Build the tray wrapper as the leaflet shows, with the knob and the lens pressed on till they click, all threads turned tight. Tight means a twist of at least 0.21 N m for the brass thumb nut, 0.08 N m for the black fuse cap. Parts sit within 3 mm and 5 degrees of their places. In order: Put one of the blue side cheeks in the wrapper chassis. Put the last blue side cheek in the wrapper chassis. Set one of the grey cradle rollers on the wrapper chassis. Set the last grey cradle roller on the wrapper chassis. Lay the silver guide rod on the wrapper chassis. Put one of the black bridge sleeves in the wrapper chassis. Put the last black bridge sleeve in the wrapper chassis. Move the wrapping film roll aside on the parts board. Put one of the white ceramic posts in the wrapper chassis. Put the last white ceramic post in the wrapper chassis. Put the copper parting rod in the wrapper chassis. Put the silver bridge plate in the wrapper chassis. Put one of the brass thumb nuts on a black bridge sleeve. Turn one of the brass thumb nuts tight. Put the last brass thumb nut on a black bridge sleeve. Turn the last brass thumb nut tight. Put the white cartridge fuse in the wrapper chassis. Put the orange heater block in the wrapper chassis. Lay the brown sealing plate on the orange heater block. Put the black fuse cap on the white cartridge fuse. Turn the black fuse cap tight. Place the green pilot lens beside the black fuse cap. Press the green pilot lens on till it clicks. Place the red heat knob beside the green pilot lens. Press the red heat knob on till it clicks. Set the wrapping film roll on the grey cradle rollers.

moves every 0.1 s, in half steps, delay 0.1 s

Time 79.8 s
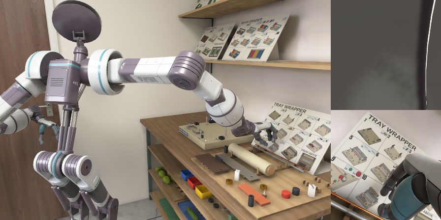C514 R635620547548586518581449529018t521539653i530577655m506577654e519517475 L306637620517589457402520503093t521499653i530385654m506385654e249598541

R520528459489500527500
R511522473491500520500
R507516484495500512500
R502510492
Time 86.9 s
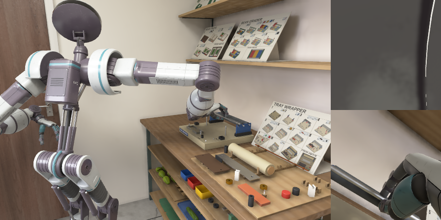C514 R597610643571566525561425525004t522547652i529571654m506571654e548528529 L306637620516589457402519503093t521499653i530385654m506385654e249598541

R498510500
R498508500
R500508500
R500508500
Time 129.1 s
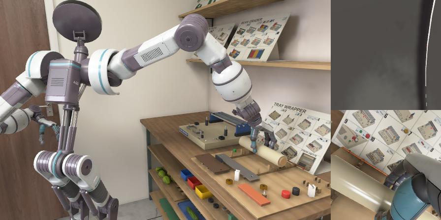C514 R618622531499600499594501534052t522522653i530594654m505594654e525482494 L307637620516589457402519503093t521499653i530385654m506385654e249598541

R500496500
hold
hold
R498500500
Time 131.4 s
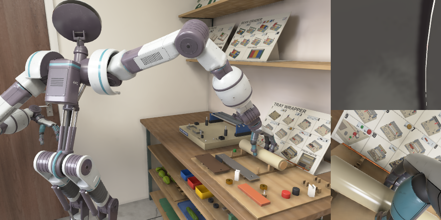C514 R619626531500600500594500534052t522522653i530594654m506594654e525487491 L307637620516589457402519503093t521499653i530385654m506385654e249598541

hold
Rt500499500i500501500m500501499
Rt500499500m500501500
Rt500495500i500504500m500505500
Rt500496500i500505500
Ri500503500m500503500
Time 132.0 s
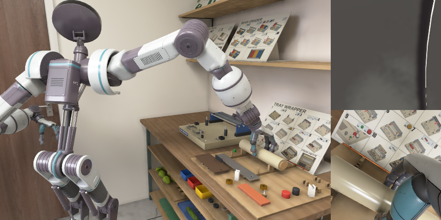C514 R618626531500600500594500534059t522519653i530597654m506598655e525487491 L306637620516589457402519503093t521499653i530385654m506385654e249598541

hold
R500496500
R500490500
R500480500
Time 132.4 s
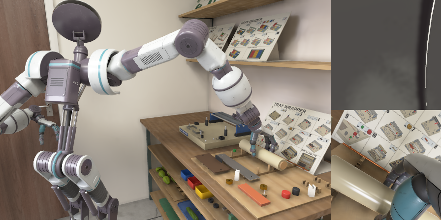C514 R618626531500600500594500534065t522516653i530601654m506601655e525487491 L306637620516589457402519503093t521499653i530385654m506385654e249598541

R500472500
R500466500
R500466502
R500470502
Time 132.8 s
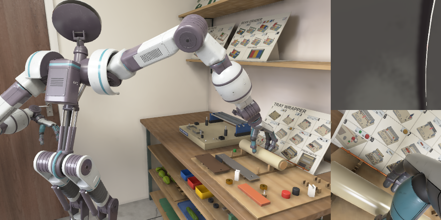C514 R618620531500600500594500534065t522516653i530601654m506601655e524481493 L306637620516589457402519503093t521499653i530385654m506385654e249598541

R500478500
R500488498
hold
R500500500
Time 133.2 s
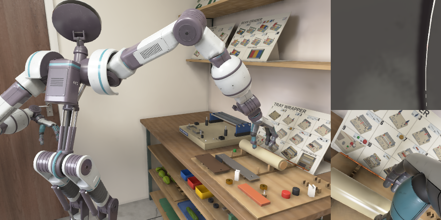C514 R618615531500600500594500534065t522516653i530601654m506601655e524476496 L306637620516589457402519503093t521499653i530385654m506385654e249598541

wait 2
Rt500499501i499502501m500498499
Rt500492502i497509502m500485494
Rt500482501i495519501m501462472
Rt500477500i493524498m502461455
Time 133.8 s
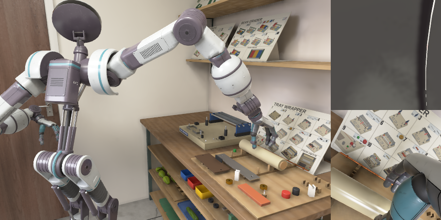C514 R618615531500600500594500534067t521513654i529604656m506597653e524476497 L306637620516589457402520503093t521499653i530385654m506385654e249598541

Rt500479497i494518496m502471453
Ri496510497m501489467
hold
Rm500499493
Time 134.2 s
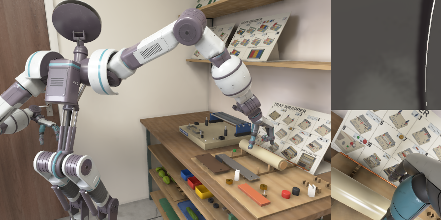C514 R618615531500600500594500534083t522488652i522628653m508555600e524476497 L306637620516589457402520503093t521499653i530385654m506385654e249598541

Rm500500497
R500496500
R500490498t500502501i500499500
R505484486500506500500t500510501i500496501
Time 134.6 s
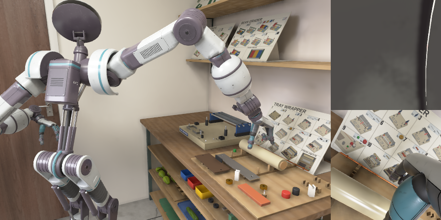C514 R618615531500600500594500534085t521487652i521630653m508554593e524475497 L306637620516589457402519503093t521499653i530385654m506385654e249598541

R510482468500512500500t500513502i500494502
R517482443500518500500t500514501i500491502
R524484419500526500500t500512500i500489501
R529488401500534500500t500511500i500489500
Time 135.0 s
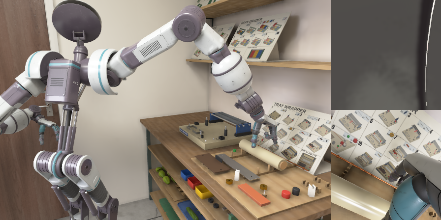C514 R620612526500600500596500528072t522497653i522625654m508554593e523472499 L306637620516589457402519503093t521499653i530385654m506385654e249598541

R532494390500538500500t500510500i500490500
R534498384500536500500t500510500i500491500
R534500382498530500500t500511500i500490500
R536506384498524500500t500509500i500490500
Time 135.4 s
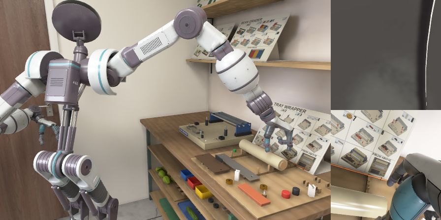C514 R627609501500600501600500500049t522512654i522609655m508554593e526471505 L306637620517589457402520503093t521499653i530385654m506385654e249598541

R536514386498516500500t500509500i500490500
R534526388498508500500t500508500i500490500
R532534390498504498500t500508500i501489500
R527538403t500509500i501489500
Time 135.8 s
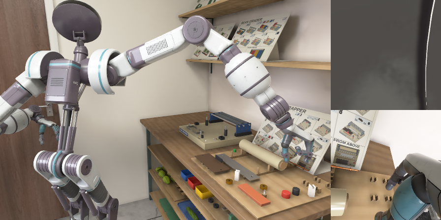C514 R634612476499600500599501488032t522523654i522597655m508554593e536481515 L306637621517589457402520503093t521499653i530385654m506385654e249598541

R522538425t500499500i500498500
R515532451t500506499i500492499m500500498
R507524474t500501500i500497500m500501500
R505512488t500504500i500495500
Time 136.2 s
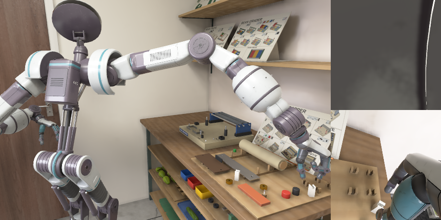C514 R639620459499600500599501487023t521528653i522589655m508554592e541498513 L307637620517589457402520503093t521499653i530385654m506385654e249598541

Rt500506499i501493499m501500500
R500500500t501516496i502483496m500500496
Rt500502499i500497499m500500501
Rt499496501i499506501
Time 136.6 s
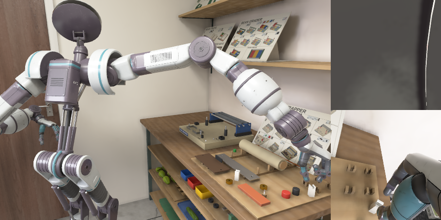C514 R640621457500600500599500487009t522537652i524578654m509554591e541501513 L306637620517589457402520503093t521499653i530385654m506385654e249598541

R500504500t499491502m500500503
R500508498i499505501
R502516498
R502524498
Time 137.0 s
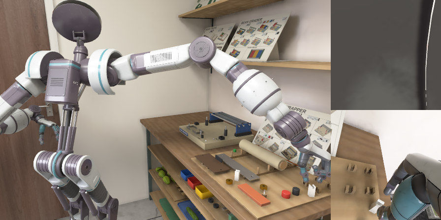C514 R640622457500600500599500487015t521533653i523583654m509555593e541502513 L306637620517589457402520503093t521499653i530385654m506385654e249598541

R500532500
R500532500
R500526500
R500518500
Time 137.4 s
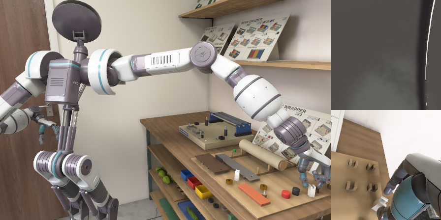C514 R640628457500600500599500487016t521533653i523583655m509555593e542507513 L306637620517589457402520503093t521499653i530385654m506385654e249598541

R500508498
R500504500
hold
Ri500501500
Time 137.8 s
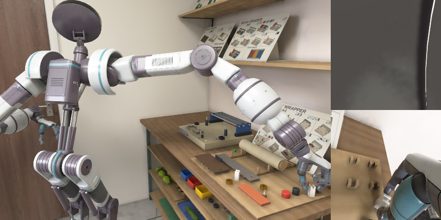C514 R640630457500600500599500487016t521533653i523583655m509555593e543510514 L306637620517589457402520503093t521499653i530385654m506385654e249598541

Rt500504500i500497500
Rt500505500i500496500
hold
Rt500504500i500496500
Rt500503500i500496500
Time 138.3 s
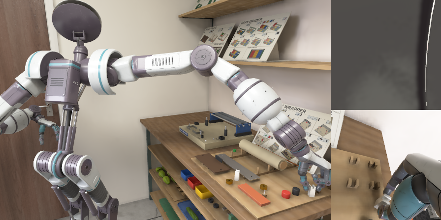C514 R640630457500600499599500487010t521537653i523580655m509555593e543510514 L306637620516589457402519503093t521499653i530385654m506385654e249598541

Rt500503500i500496500
Rt500503500i500496500
Rt500504500i501495500
Rt500502499i500497499
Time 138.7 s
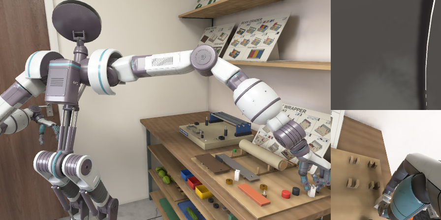C514 R640630457500600499599500487005t521540653i524576655m509555593e543510514 L306637620516589457402520503093t521499653i530385654m506385654e249598541

Rt501507498i501493498m500500497
Rt502513496i502488496m500499496
Ri502488496
Rt501514496i502487496m500500496
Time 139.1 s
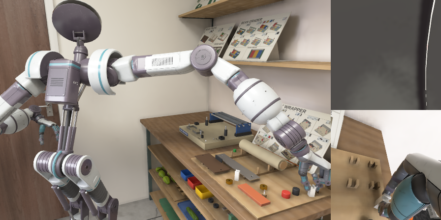C514 R640630457500600499599500487003t521541653i524574655m509554591e543510514 L306637620516589457402519503093t521499653i530385654m506385654e249598541

Rm500500496
Rm500500496
Rt502513496m500500496
hold
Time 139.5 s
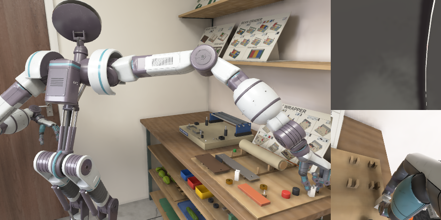C514 R640630457500600499599500487002t521541653i524574655m509554586e543510514 L306637620516589457402519503093t521499653i530385654m506385654e249598541

R500496500m500500496
R500490500
R500478500m500500496
R500466500
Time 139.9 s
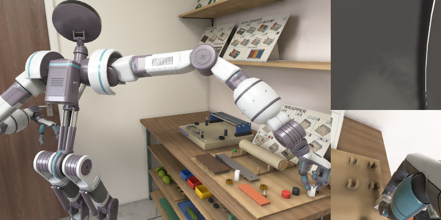C514 R640630457500600499599500487002t521541653i524574655m509554582e543509514 L306637620516589457402519503093t521499653i530385654m506385654e249598541

R496456508m500501498
R489452525
R482448545500498500500
R472448567500496502500
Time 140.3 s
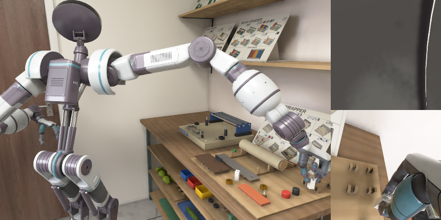C514 R639621459501600499599499487003t521542653i524574655m509555579e541499513 L307637620516589457402519503093t521499653i530385654m506385654e249598541

R465448588502494502500
R460452602502492502500
R458458608502492500500e451412479
R456464610502492500500e446428465
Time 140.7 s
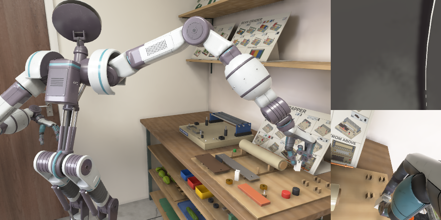C514 R633612474500600499599499490003t521542653i524574655m509555579e533477512 L306637620516589457402519503093t521499653i530385654m506385654e249598541

R456472610502492502500e444448453
R456482610502492502500e449470447
R456488612502492502500
R454492614502492502500
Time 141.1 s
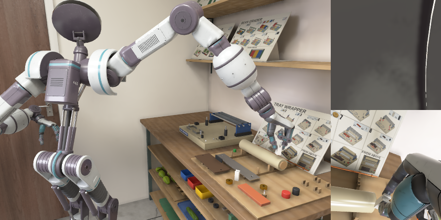C514 R623604501501600499600499496003t521542653i524574655m509555579e520466499 L306637620516589457402520503093t521499653i530385654m506385654e249598541

R454494616502492502500
R454494614502492502500
R454494614500492500500
R454494616500492500500
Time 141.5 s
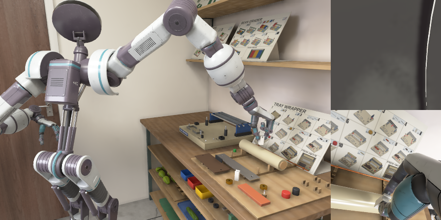C514 R613602526500600500600500502003t521542653i524574655m509555579e514466491 L306637620516589457402519503093t521499653i530385654m506385654e249598541

R454494616502492502500
R454496616502492502500t503513497m500501500
R456496616500492500500
R456494616500494500500
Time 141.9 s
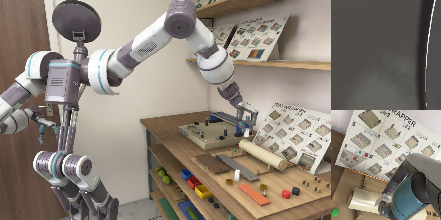C514 R603601551500600499600500508003t521542653i524574655m509555579e515469490 L306637620516589457402519503093t521499653i530385654m506385654e249598541

R454494614502494502500
R454496614502492502500
R456498616500492500500
R456498616500492500500
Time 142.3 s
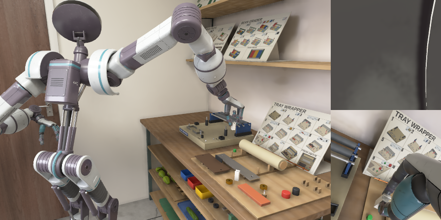C514 R593599576500600500599500513003t521542653i524574655m509556579e521473494 L306637620516589457402519503093t521499653i530385654m506385654e249598541

R456498616500492500500
R454498614500492500500
R454500614502492500500
R456500616502492500500
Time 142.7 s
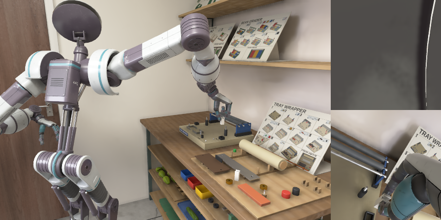C514 R583599601501600499598500518003t521542653i524574655m509556579e530483502 L306637620516589457402519503093t521499653i530385654m506385654e249598541

R456502616500492500500
R454504616500492502500
R454506616500494500500
R456506614500494500500
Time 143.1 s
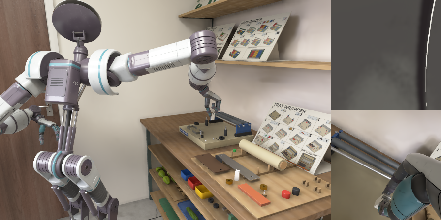C514 R573599626500600500597500524003t521542653i524574655m509556579e541498514 L306637620516589457402519503093t521499653i530385654m506385654e249598541

R456510612500492500500
R458516612502492500500
R458530606502494500500
R461544598500494498500
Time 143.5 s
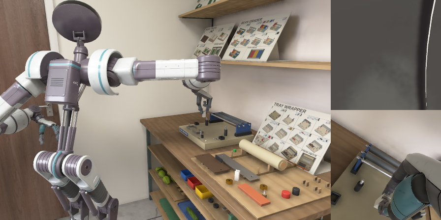C514 R564601651499600500596501529003t521542653i524574655m509556579e549523530 L306637620516589457402519503093t521499653i530385654m506385654e249598541

R467550584500494498500e502592578
R476550565e499562560
R484542541502496498500e496542540
R491532520
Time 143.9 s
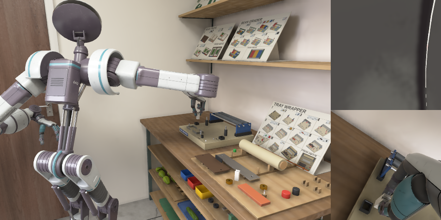C514 R557611669500600499594500533003t522542653i524574655m509556579e550543547 L307637621516589457402519503093t521499653i530385654m506385654e249598541

R498514506
R500508500
hold
hold
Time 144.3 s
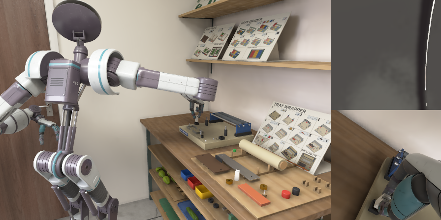C514 R556616672500600500594500534003t522542653i524574655m509556579e549547549 L306637620516589457402519503093t521499653i530385654m506385654e249598541

hold
R500502498500502498500
R498504498500504496500
R498508498500506496500
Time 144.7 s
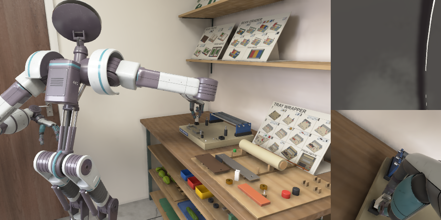C514 R556616672501600500594499533003t522542653i524574655m509556579e549547549 L306637620516589457402520503093t521499653i530385654m506385654e249598541

R500510500
R500512500
R500512500
R500510500
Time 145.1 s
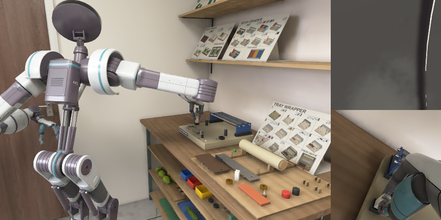C514 R556618672503600500595497531003t522542653i524574655m509556579e549548550 L306637620516589457402519503093t521499653i530385654m506385654e249598541

R500510500
R500512500
R500512500
R500510500
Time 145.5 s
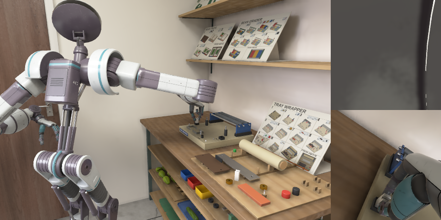C514 R556621672503600500595498531003t522542653i524574655m509556579e549549550 L306637620517589457402520503093t521499653i530385654m506385654e249598541

R500508500
R500506500
hold
hold
Rt501507498i501493498
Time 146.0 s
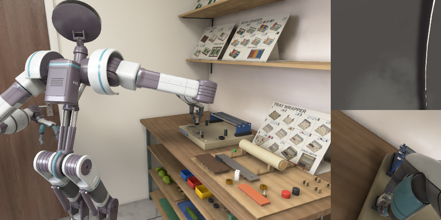C514 R556622672503600500595497531004t521541653i524575655m509556579e548550550 L306637620517589457402520503093t521499653i530385654m506385654e249598541

Rt500499500i500499500
Ri500501500
hold
Rt500499500i500501500
Ri500501500
Rt500496500i499504500
hold
Rm500499502
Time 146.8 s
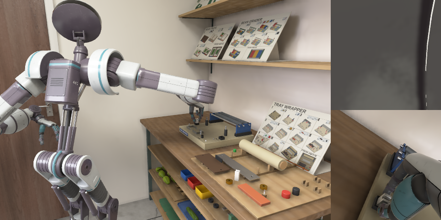C514 R556622672503600500595497531009t521538653i523578655m509556579e548550550 L306637620516589457402519503093t521499653i530385654m506385654e249598541

Ri500501500m500501505
R500496500m500500506
R500490500m500497507
R500480500m500498508
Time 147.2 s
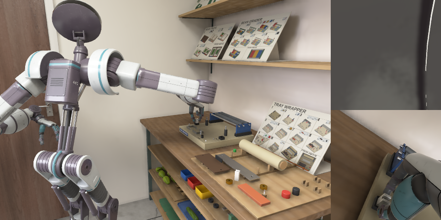C514 R556622672503600500595497531012t521536653i523580655m509556584e548550550 L306637620516589457402519503093t521499653i530385654m506385654e249598541

R498472500
R502462494500502500500m500502504
R509456484500506500500m500500503
R518456465500514502500t500497500i499503500m500500502
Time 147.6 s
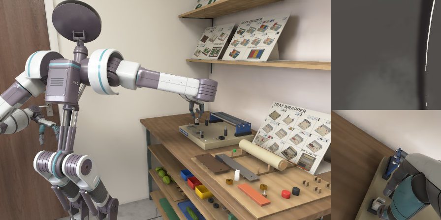C514 R556615671503600500595497530011t521536653i523580655m509555591e549548550 L306637620517589457402520503093t521499653i530385654m506385654e249598541

R525460443500524502500
R532466424500532500500
R537478406498538500500i500501500
R540486396498544502500
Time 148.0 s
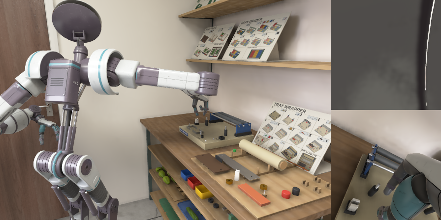C514 R562607657503600500599497511015t521533653i523583655m509554593e550539542 L306637620517589457402520503093t521499653i530385654m506385654e249598541

R540492390498546502500
R536494388498546502500
R532496386498546502500
R530496383498546500500e485430449
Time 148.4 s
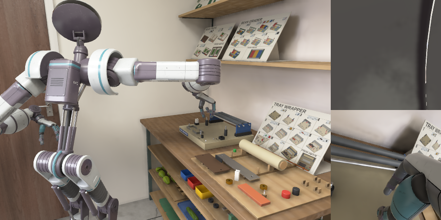C514 R570605633502600500597498477015t521533653i523583655m509554593e549523530 L306637620517589457402520503093t521499653i530385654m506385654e249598541

R528498383498546500500
R526500383498546502500
R526502383498546502500
R522506383498546502500
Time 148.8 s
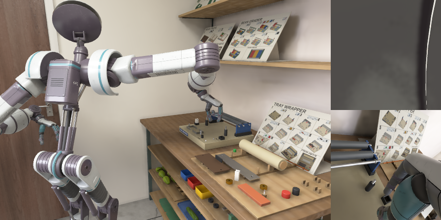C514 R576605608501600499584499445015t521533653i523583655m509554593e545507520 L306637620517589457402520503093t521499653i530385654m506385654e249598541

R520510383498546502500
R518512383500546502500
R514514383500546500500e476458467
R512512382498546500500e478464471
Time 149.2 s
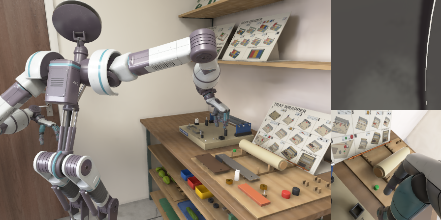C514 R580607583501600500560499420015t521533653i523583655m509554593e539494512 L306637620517589457402520503093t521499653i530385654m506385654e249598541

R510512382498544502500e477466473
R508516382498544502500e475468473
R508514382500546500500
R504514382500546500500
